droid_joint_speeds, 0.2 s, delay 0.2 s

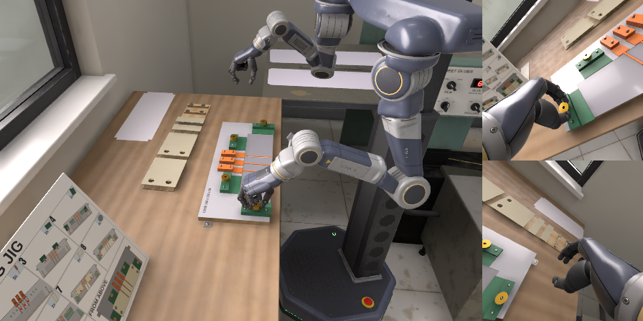R joints 105 42 -82 136 35 -95 28, 342 -340 995, -1 0 -100, 94 -34 -1, 37, tips 15 21 125, 24 73 126, 6 72 125, -10 41 66, -21 39 59. L joints -59 -15 57 120 18 -74 -7, 399 192 872, 0 -1 -100, -97 25 0, 17, tips 15 -31 124, 23 -62 125, 6 -64 126, -10 -43 56, -22 -42 51. Torso joints 619. Base. Camera 573 921 1578, -14 -79 -60, -99 17 1

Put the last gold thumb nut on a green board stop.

[0.00, 0.00, 0.00, 0.00, 0.00, 0.00, 0.00, 0.62, 0.000, 0.000, 0.000, 0.000, 0.000, 0.000, 0.000, 0.000, 0.000, 0.000, 0.000, 0.000, 0.000, 0.000, 0.000, 0.00, 0.00, 0.00, 0.00, 0.01, 0.01, -0.01, 0.89, -0.010, 0.079, 0.025, 0.006, -0.028, 0.011, 0.004, -0.043, 0.018, 0.000, 0.000, 0.000, 0.000, 0.000, 0.000, 0.000, 0.000, 0.000, 0.00]
